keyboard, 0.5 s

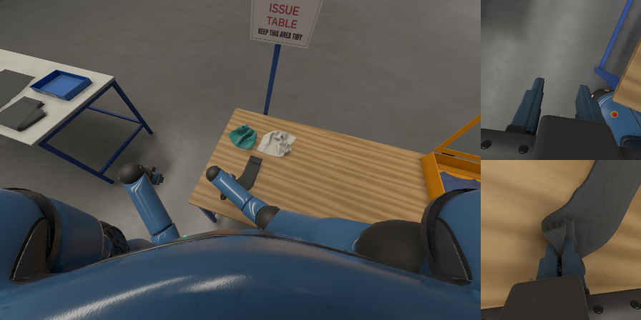R -35 867 325, 37 92 8, 90 -38 19, 9. L -402 706 304, -15 93 32, 97 21 -15, 42. Base. Head 0 60. Camera 898, 0 87 50, 100 0 0

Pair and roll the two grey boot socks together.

R> d8 r18 w2 k4 q4 j14 x3
